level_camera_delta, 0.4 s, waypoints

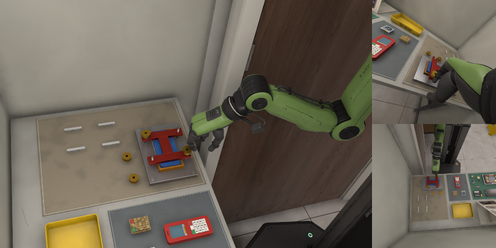R 134 825 654, -1 100 0, -100 -1 -9, 18, tips 15 22 124, 15 67 125, 7 43 74, -10 40 66. Base. Camera 1706, 8 74 66, 99 -11 0

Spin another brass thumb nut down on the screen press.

R491501478500493499502t500500500i501506501m500500500r500501499 B500500501
